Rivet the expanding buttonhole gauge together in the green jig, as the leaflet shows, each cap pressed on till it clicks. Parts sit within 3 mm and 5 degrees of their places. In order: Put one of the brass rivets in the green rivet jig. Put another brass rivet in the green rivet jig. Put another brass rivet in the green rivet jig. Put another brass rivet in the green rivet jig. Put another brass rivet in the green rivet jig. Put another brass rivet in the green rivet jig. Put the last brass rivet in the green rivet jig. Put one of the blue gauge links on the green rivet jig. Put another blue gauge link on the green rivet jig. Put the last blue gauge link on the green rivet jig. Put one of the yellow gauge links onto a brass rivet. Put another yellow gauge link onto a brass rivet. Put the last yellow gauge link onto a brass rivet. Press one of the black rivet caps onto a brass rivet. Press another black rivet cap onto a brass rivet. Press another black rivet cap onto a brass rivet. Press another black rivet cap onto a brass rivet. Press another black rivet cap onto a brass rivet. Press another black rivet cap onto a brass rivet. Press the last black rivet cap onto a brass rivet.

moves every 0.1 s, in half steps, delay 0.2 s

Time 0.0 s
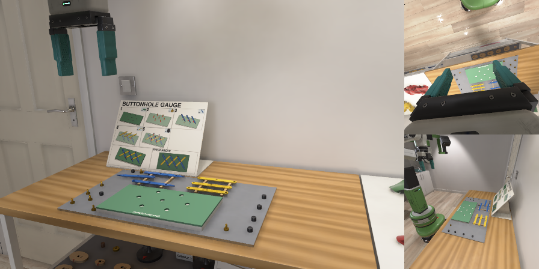C514 R447510398500600500410500544094e448470317

hold
B502498500
B507493500
B515487500
B522480499
B527474499
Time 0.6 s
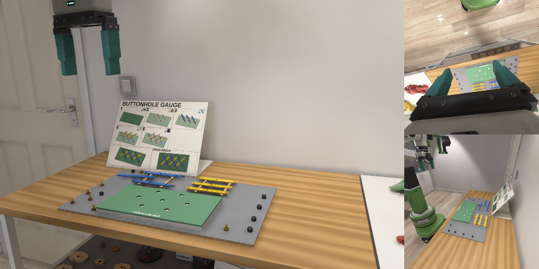C514 R450510399500600500410500544094e450470318

B532470499
B536467499
B539464499
B541462499
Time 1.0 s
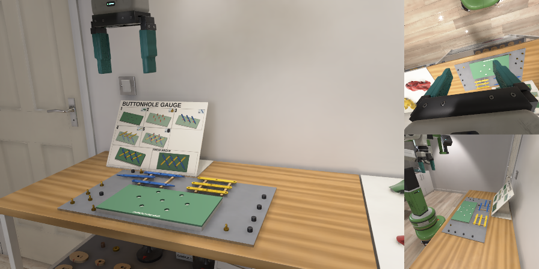C514 R464510404500600500410500544094e465470323

B540463499
B538465500
B535468500
B530472499
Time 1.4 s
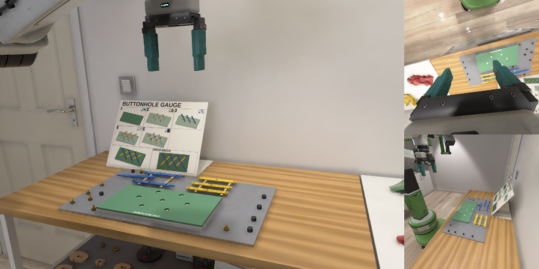C514 R489510413500600500410500544094e487470332

B524477499
B518484500
B511491500
hold
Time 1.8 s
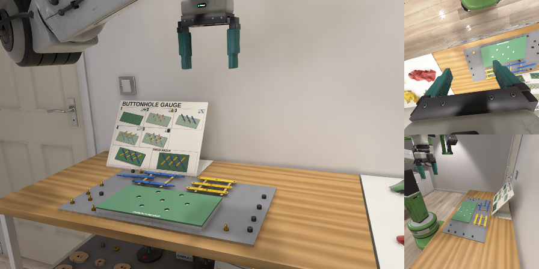C514 R503510418500600500410500544094e504470338

hold
hold
hold
hold
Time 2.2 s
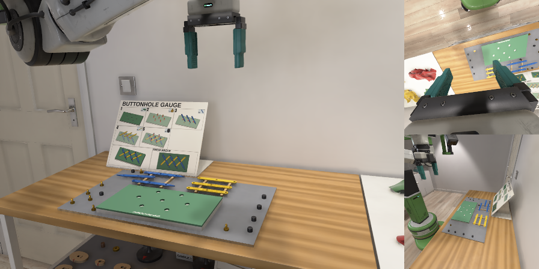C514 R506510420500600500410500544094e507470339

hold
R500506500e500506500
R500518500e500518500
R500534500e500534500
R500546500e500546500
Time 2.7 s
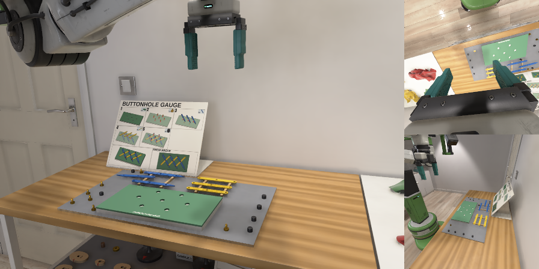C514 R506511420500600500410500544094e507471339

R500556500e501554498
R500554500e501552498
R500546500e500546500
R498542499e500544500
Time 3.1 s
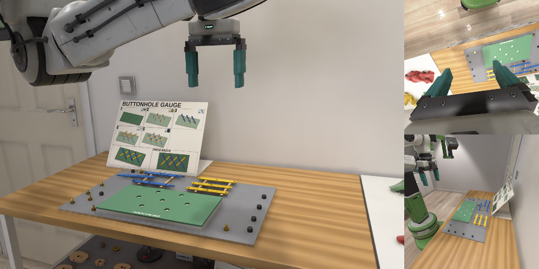C514 R506521420500600500410500544094e507479339

R498540499e500542500
R500540500e500540500
R500540500e500540500
R500538500e500540500
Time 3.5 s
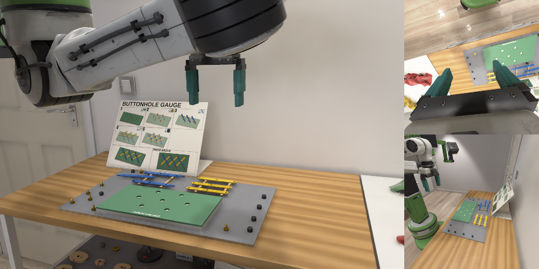C514 R506529420500600500410500544094e507489339

R500532500e499536502
R500520500e499526502
hold
hold
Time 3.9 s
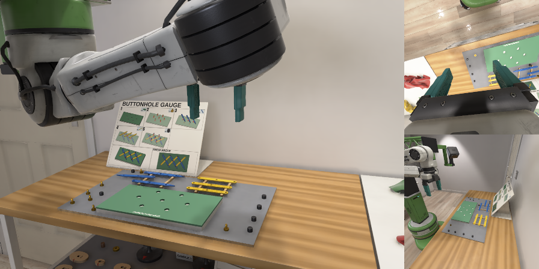C514 R506538420500600500410500544094e507497339

hold
hold
hold
R493510510
R485520521
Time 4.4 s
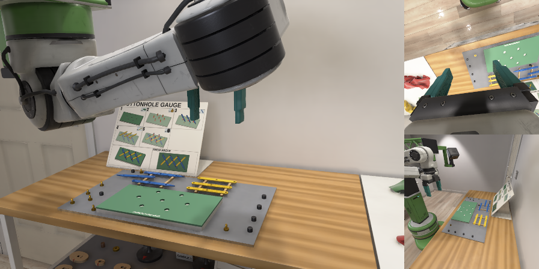C514 R506538420500600500410500544094e507498339

R474532533500498500500
R467540543
R458552556500498500500
R453560562500496500500
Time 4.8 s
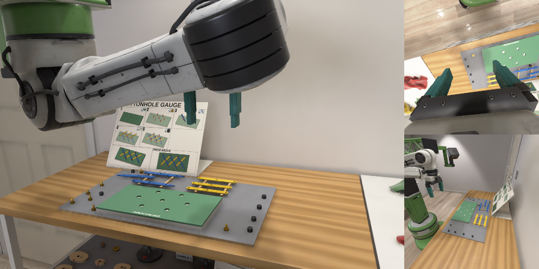C514 R504541422500600500410500544094e510499343

R449562567
R449562567
R449564567502498501500e538514598
R449564567502496501500
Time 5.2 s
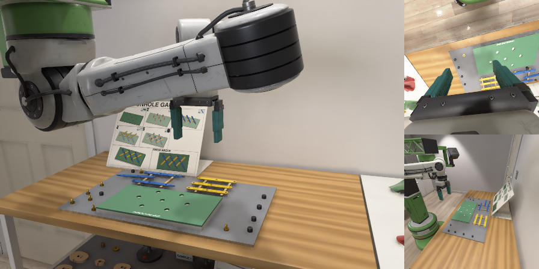C514 R494553436500600499409500542094e519501358

R449562567
R449562567503498500500
R449562567501496498500
R449562567
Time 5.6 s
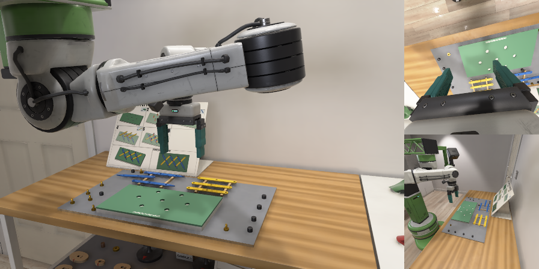C514 R483567450500600500409500541094e526505379

R449562567
R451562565502498501500
R455556559502496501500
R460548552
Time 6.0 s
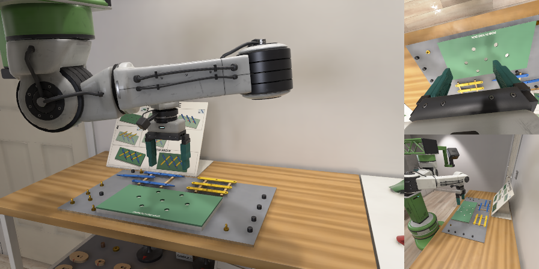C514 R473580464500600500408501539094e528512403

R469536539
R477526528
R488516516
R494508508
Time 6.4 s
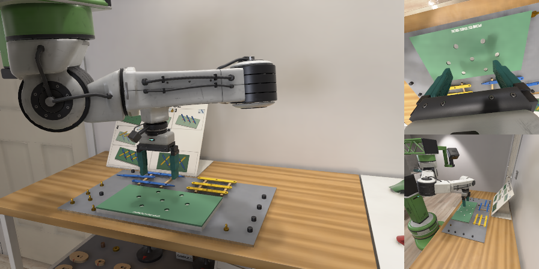C514 R465590474500600500407500537094e525519420

hold
R499498502
hold
hold
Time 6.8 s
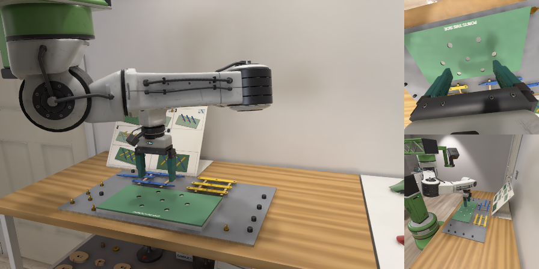C514 R463593477500600500407500537094e524521423

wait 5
R487502505500498500460
R470504511500498500460
R449506520500500500460
R431508527e468520576
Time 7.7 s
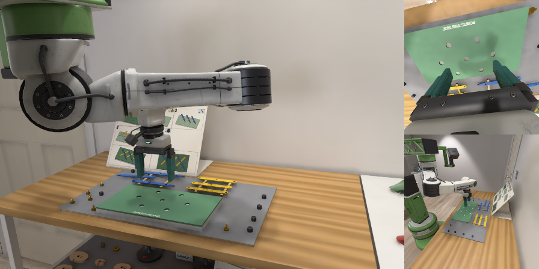C514 R461593478500600500407500537094e524521424

R414510534
R403512539500500500460
R398512540500500500460
R395512540500500500460
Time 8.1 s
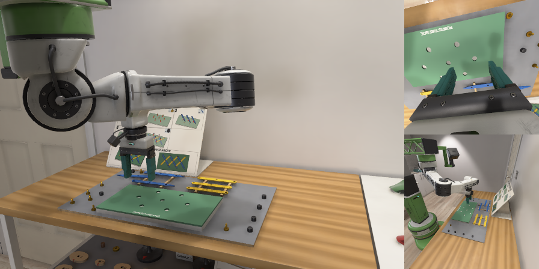C514 R446595483500600500407500537071e518524439

R395512540500500500462
R396512541e418520584
R398514540e415524574
R400516539
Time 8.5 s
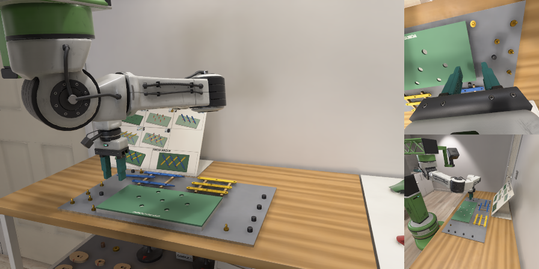C514 R424598492500600499407501537041e502528460

R410522536
R425528530
R451532517
R474532509
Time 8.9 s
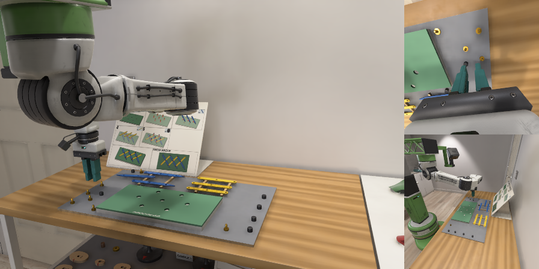C514 R404602499501600499407501537020e484532474

R492524504
R497512500
hold
R500500500
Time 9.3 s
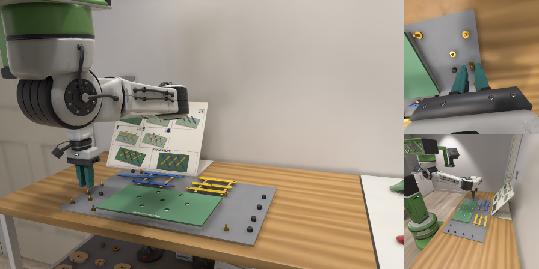C514 R399608501500600500407501537020e477535477

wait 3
R501508498
R501518498
R500520500
R499516502
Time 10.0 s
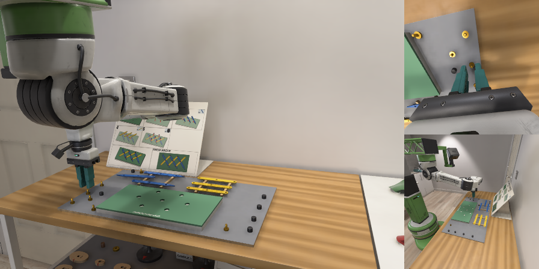C514 R399608501500600500407500537020e477536477

R500512500
R501508498
hold
R500500500
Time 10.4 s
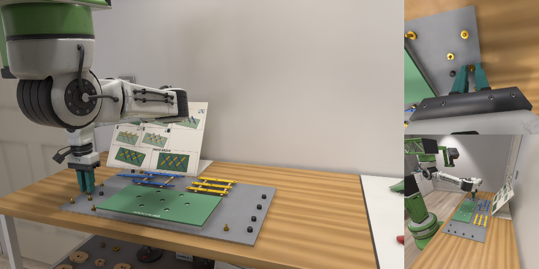C514 R399612501500600500407500537020e477538477

R500500500
hold
hold
R500500500500500500480
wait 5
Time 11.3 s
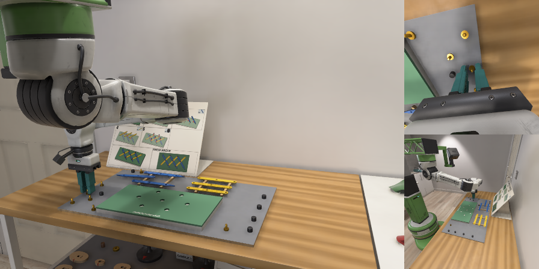C514 R399613501500600500407500537020e477538477

hold
hold
R500490500
R500476500
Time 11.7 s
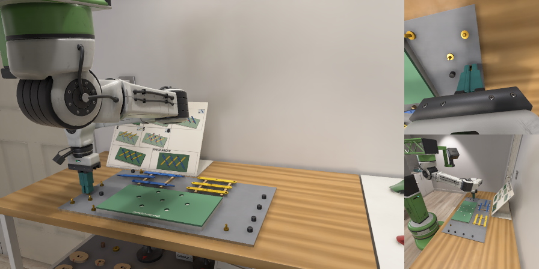C514 R399613501500600500407500537005e477538477

R508460496
R521448491
R544450483e548474478
R574466469e572482458
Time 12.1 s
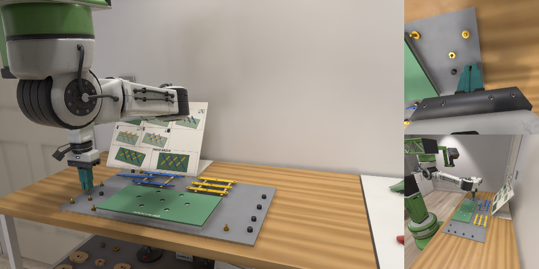C514 R400608501500600500407500537005e478536477

R597484461e587490440
R604494458
R604500458
R604500459
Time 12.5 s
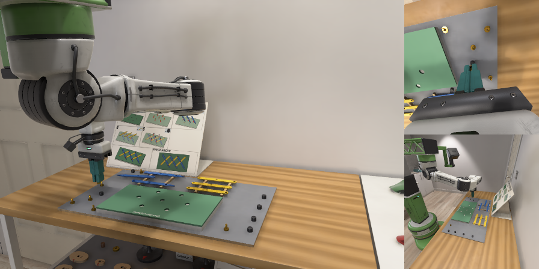C514 R414601496500600500407500537005e491531469

R597502461
R587508464
R567516472e545504434
R547520482
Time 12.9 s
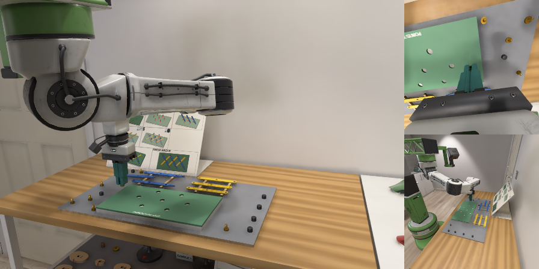C514 R435601487500600500407500537005e509529452

R527520490
R512514497
hold
R498502499
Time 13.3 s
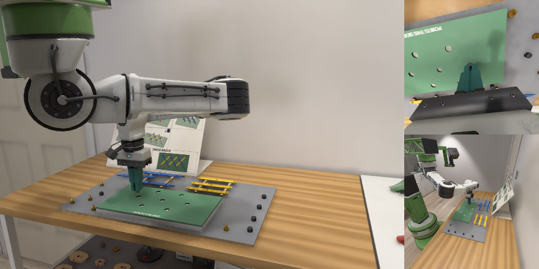C514 R446605483500600500407500537005e515530442

hold
hold
hold
R500506500
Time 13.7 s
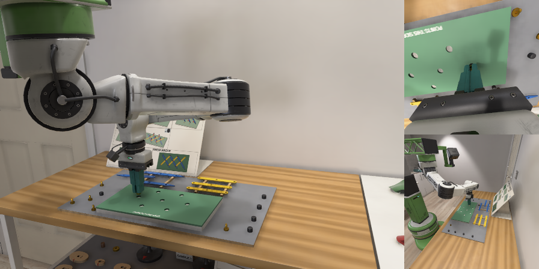C514 R446606483500600500407500537005e515530442

R500512500
R500514500
R500512500
R500508500
R500506500
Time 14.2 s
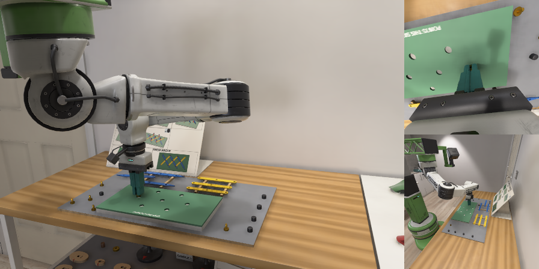C514 R446608483500600500407500537005e515531442

hold
hold
hold
R500498500500500500515
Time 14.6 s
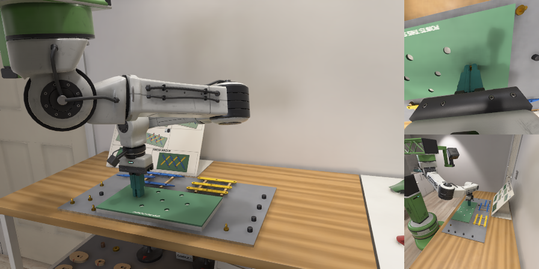C514 R446609483500600500407500537005e515532442

hold
hold
hold
hold
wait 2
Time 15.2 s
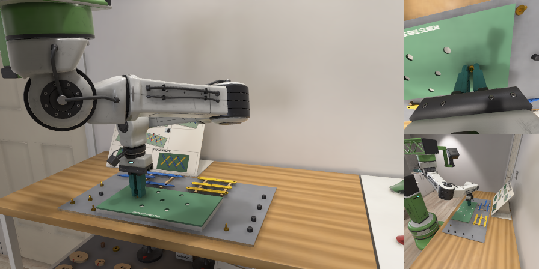C514 R446609483500600500407500537018e515532442

hold
R498492499
R498476499
R484464501
R458462507
R427470512
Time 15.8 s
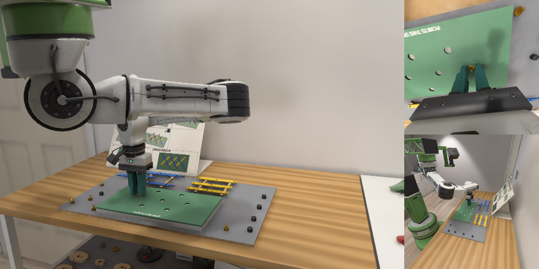C514 R446607483500600500407500537020e515531442

R405482516e443510580
R391492518
R387498517
R392504516
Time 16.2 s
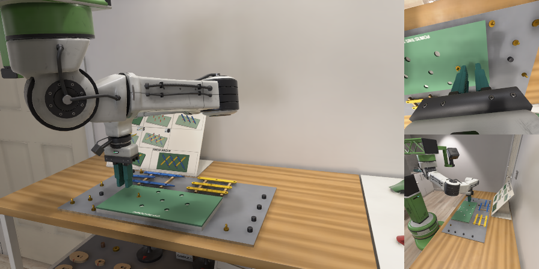C514 R433601485500600500407500537020e508529453

R405514513
R429522510
R458530507
R482528504502500501500
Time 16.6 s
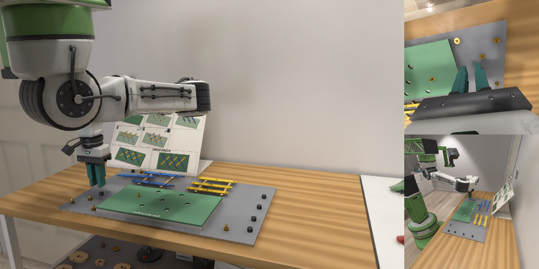C514 R411602488501600500407501537020e490533469

R493518500
R498508499
hold
hold
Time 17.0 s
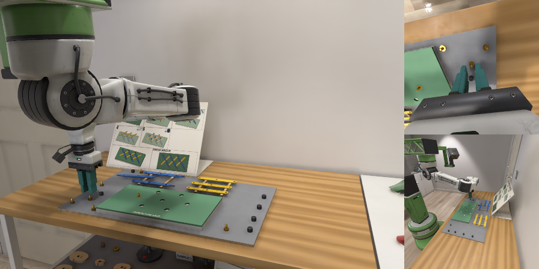C514 R405607489500600500407500537020e485536473

hold
R500508500
R500516500
R501520498e498518496
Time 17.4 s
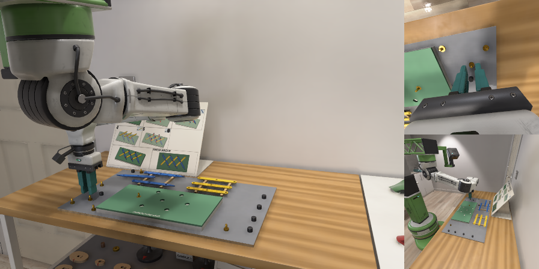C514 R405608489500600500407500537020e485536472

R501516498
R500512500
R500508500
hold
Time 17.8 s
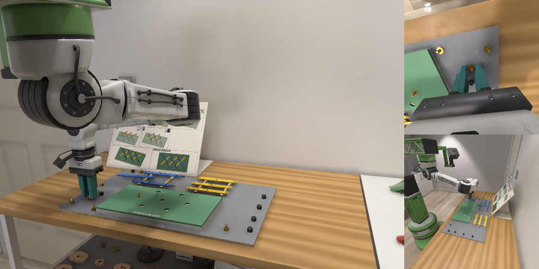C514 R405612489500600500407500537020e485539472

R500500500
hold
hold
R500500500500500500480
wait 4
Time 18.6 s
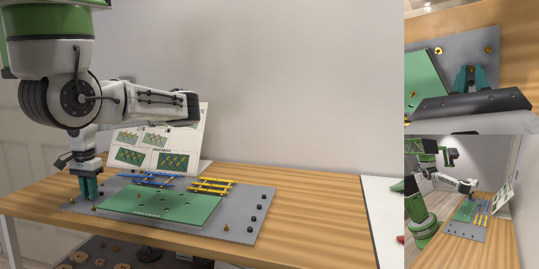C514 R405613489500600500407500537020e485539472

hold
hold
hold
R500490500
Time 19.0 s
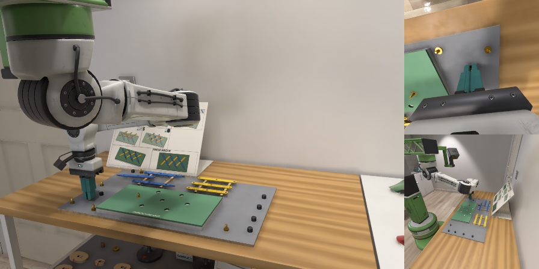C514 R405613489500600500407500537005e485539472

R500476500
R507460497
R522448494
R548450488
R580466481
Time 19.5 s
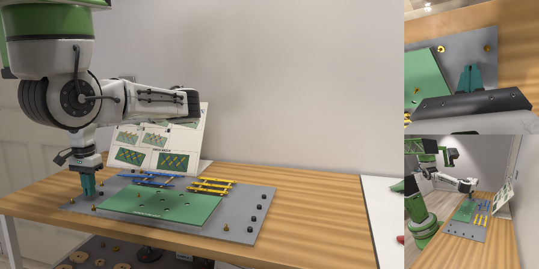C514 R406608489500600500407500537005e486537472

R601484476e587484427
R609494472e589488414
R609498472e580488409
R609500472
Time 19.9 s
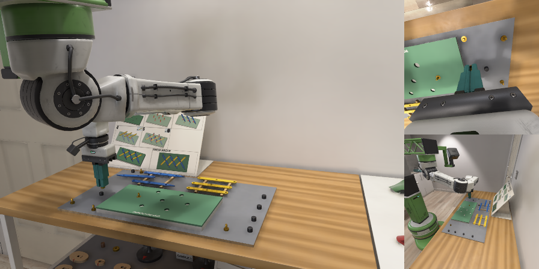C514 R420601486500600500407500537005e499531462

R607500474
R607500474
R602504475
R592510478
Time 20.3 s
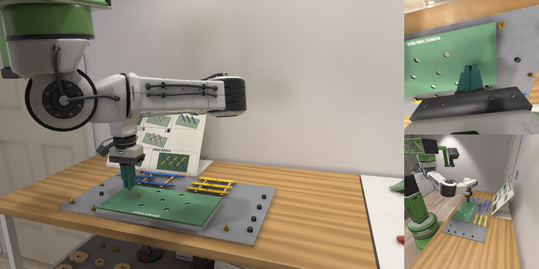C514 R443601480500600500407500537005e515528443

R572516482e527500428
R551520487e516508450
R527518493
R511512498
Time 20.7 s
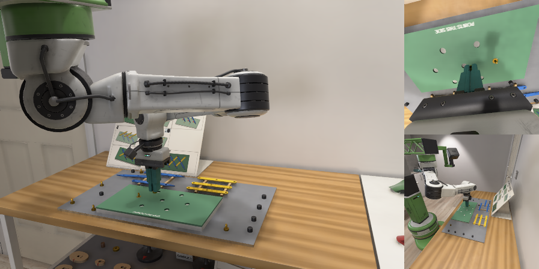C514 R462603476500600500407500537005e524525424

R503508500
hold
hold
hold
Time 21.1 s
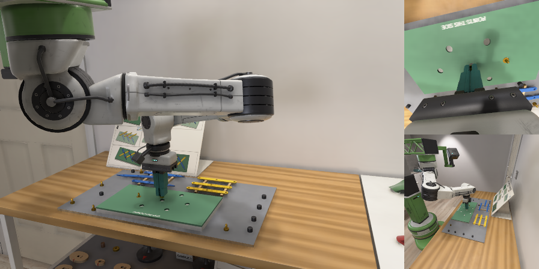C514 R466606475500600500407500537005e525527421

R500506500
R500512500
R499514502
R499512502
R500508500
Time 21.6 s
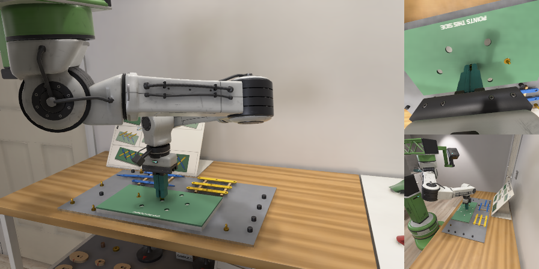C514 R466607475500600500407500537005e524528421

R501504498
R500502500
hold
hold
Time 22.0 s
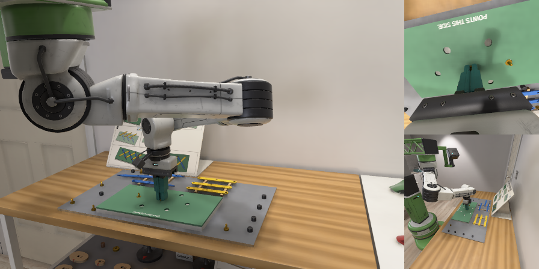C514 R466609475500600500407500537005e524529421

hold
R501498498500500500515
hold
R500500500
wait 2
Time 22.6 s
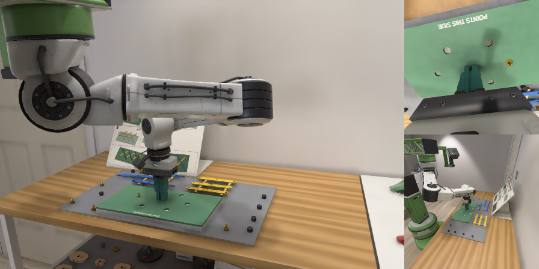C514 R466609475500600500407500537008e524529421

hold
R498490499
R498476499
R486466502
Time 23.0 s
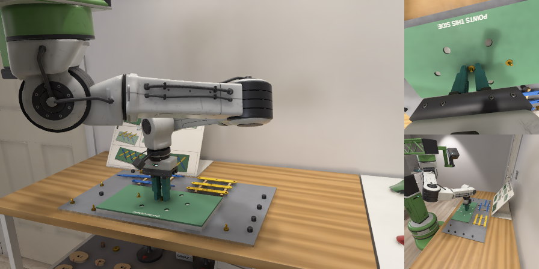C514 R466609475500600500407500537020e524529421

R462462505
R431468510
R407480512e468512583
R395492513
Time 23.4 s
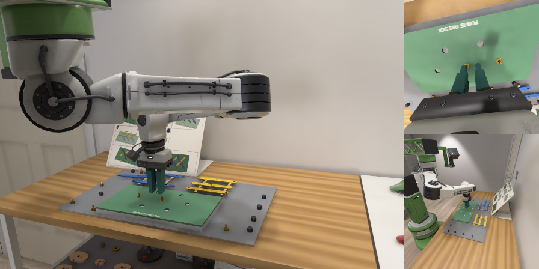C514 R460602476500600500407500537020e524526424

R391496515
R391498515
R391500515
R391500515
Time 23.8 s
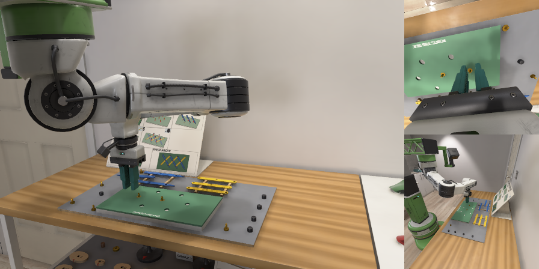C514 R439601479500600500407500537020e515528443

R391500515e415520587
R391500515e411522579
R392502514
R396506514
